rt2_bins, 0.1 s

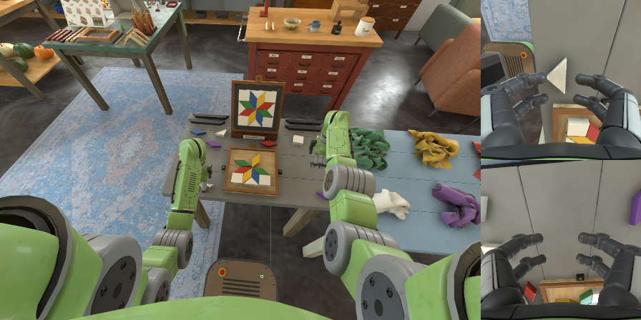R 631 -310 65, 0 0 -100, -100 4 0, 48, tips 19 -32 131, 18 32 131, -18 31 130, -18 -32 130. L 468 203 44, 0 0 -100, 100 0 0, 39, tips 18 27 131, 18 -28 131, -18 -27 131, -18 28 131. Base. Camera 105 6 802, 55 5 -83, 9 -100 0

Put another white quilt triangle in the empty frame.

0 128 128 128 128 128 128 158 128 128 128 128 128 128 128 128 128 128 128 128 128 129 121 128 128 130 197 128 128 128 128 128 128 128 128 128 128 128 128 128 128 128
